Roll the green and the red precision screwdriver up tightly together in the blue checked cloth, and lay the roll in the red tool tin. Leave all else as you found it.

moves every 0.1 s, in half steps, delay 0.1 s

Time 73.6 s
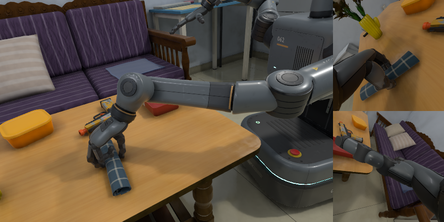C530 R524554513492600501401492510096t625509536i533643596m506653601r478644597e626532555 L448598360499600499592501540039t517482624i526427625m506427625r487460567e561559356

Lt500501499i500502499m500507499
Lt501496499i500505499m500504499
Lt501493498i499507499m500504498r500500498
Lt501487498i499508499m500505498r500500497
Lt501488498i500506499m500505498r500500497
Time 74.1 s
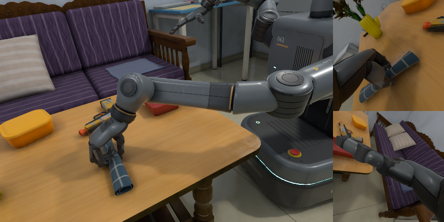C530 R524554513492600501401492510096t625509536i533643596m506653601r478644597e625532555 L448598359499600499592501540024t517477623i525436624m506437625r487460567e561559356

Lt501490498r500500497
R501500502 L500500503t501489497i499507498m500505498r500500497
Lr500500497
R500500500 L500500500r500500497
Lr500500497
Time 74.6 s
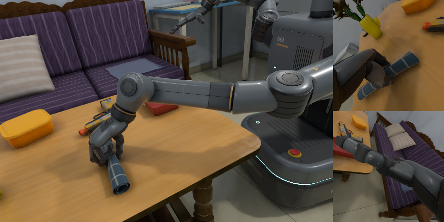C530 R524554513492600501401492510096t625509536i533643596m506653601r478644597e626532555 L448598360499600499592501540017t517472623i525439625m506439624r487460562e561559356

hold
Lr500499498
hold
L500498500r500499499
L500494500r500499499
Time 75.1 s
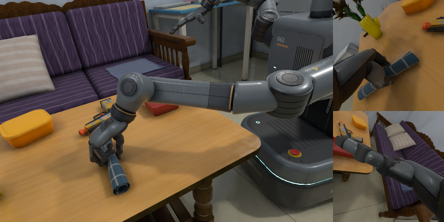C530 R524554513492600501401492510096t625509536i533643596m506653601r478644597e626532555 L448598359499600499592501540017t517472623i525439625m506439624r487459558e561559356

L500486500r500499499
L500478500r500499499
L500468500
L500458500
L503448510
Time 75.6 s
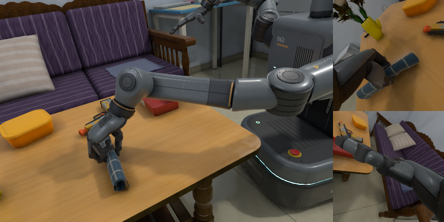C530 R524554513492600501401492510096t625509536i533643596m506653601r478644597e626532555 L448594359499600499592501540017t517472623i525439625m506439624r486458557e561557356

L508440525
L513438547500498503500
L518438568e503476497
L524450584498498501500t501489498
L527464592498498501500
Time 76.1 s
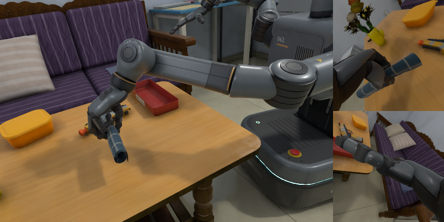C530 R524554513492600501401492510096t625509536i533643596m506653601r478644597e626532555 L451578369497600499591503541017t517472623i525439625m506439624r486458556e561552356

L530482601500498503500m500505499
L531492605500498503500
L532498606498498501500t501488497i499507498m500506498
L532500606497498503500i499508498
L533500605497498503500e488496539
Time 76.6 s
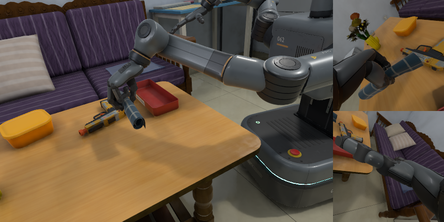C530 R524554513492600501401492510096t625509536i533643596m506653601r478644597e626532555 L459573395494600498590506543017t517473623i525439625m506440624r486458556e559552361

L533498605500498503500e486490543
L531498605500498503500m500506498
L530500608498498501500t501487497
L532500606498498501500
L532500606498498504500
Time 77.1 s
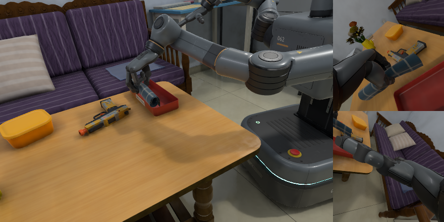C530 R524554513492600501401492510096t625509536i533643596m506653601r478644597e626531555 L466573421492600496589509544017t517473624i525439625m506440624r486458556e556551374

L532500606498498504500
L532500606498498504500
L531508602m500506498e505486577
Re500502500 L530522598500498503500e510482575
L522522570500498503500i499508498e508484553
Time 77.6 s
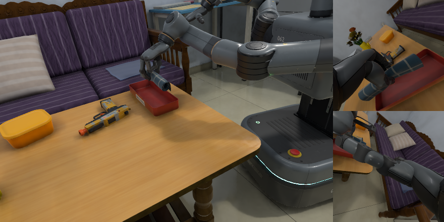C530 R524554513492600501401492510096t625509536i533643596m506653601r478644597e626531555 L475574452489599494588513546017t517473624i525440625m506440624r486458556e556549394

Re499498498 L510510531
L501502504500500500500e501496504
Lt501487497
Lt501488497i499507498m500505498
L502498499t501489498
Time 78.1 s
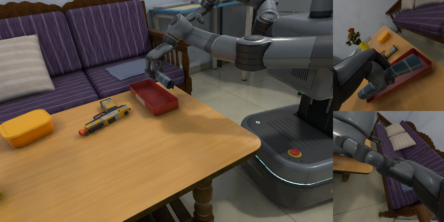C530 R524554513492600501401492510096t625509536i533643596m506653601r478644597e626531555 L478577462488599493587514547017t517474624i525440625m506441624r486458556e557547401

L500500500t501490498i499506498
Lm500504499
Lt501490498
Lt501491498i500505499m500503499r500500501
Lt501492499r500500502
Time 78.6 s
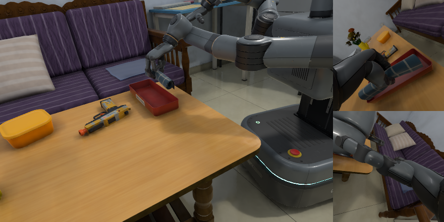C530 R524554513492600501401492510096t625509536i533643596m506653601r478644597e626531555 L478577462488599494587514547017t517474624i525441625m506441625r486458556e557547401

Li500504499r500501502
Lt500493499r500501503
Lm500503499r500501503
Lt500494499r500501503
Lm500502499r500501503
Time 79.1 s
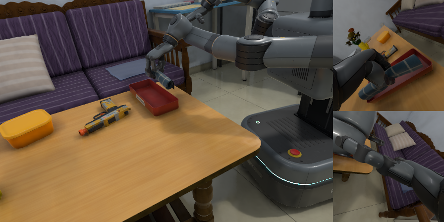C530 R524554513492600501401492510096t625509536i533643596m506653601r478644597e626531555 L478577462488599494587514547018t516475624i525441625m506441625r487459560e557547401

Lt501494499
Li500503499r500500502
Lm500502500r500500502
hold
Lt501495499
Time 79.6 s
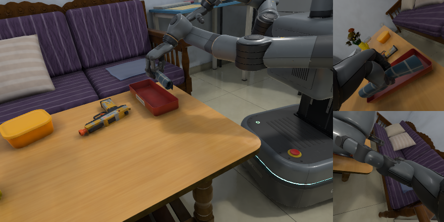C530 R524554513492600501401492510096t625509536i533643596m506653601r478644597e626531555 L478577462488599494587514547018t516475624i525441625m506441625r487460564e557547401

Lr500500501
hold
hold
hold
hold
